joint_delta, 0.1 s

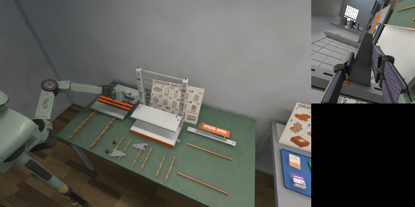R joints -41 107 109 100 139 -41 12, 747 -290 1012, 2 -100 0, -36 -1 -93, 34. Torso joints 619. Base. Camera 58 -803 1796, 64 31 -70, 42 -91 -2

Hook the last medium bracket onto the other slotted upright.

R496500497509498505503511 B500500500
